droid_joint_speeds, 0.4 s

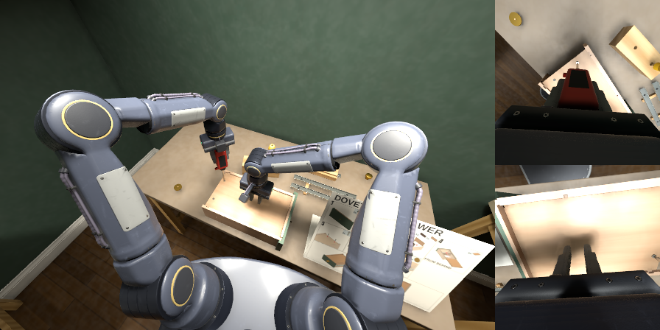R joints -11 55 34 101 -54 59 91, 396 41 939, 0 0 -100, 25 97 0, 22. L joints 7 31 20 91 -33 67 -120, 494 197 1044, 0 0 -100, 56 -83 0, 42. Torso joints 574. Base. Camera 49 14 1582, 62 11 -78, 17 -99 0

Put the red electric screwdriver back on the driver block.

[0.00, 0.00, 0.00, 0.00, 0.00, 0.00, 0.00, 0.80, -0.21, 0.09, -0.04, -0.43, 0.08, 0.34, 0.36, 0.71, 0.001, 0.000, 0.000, 0.000]
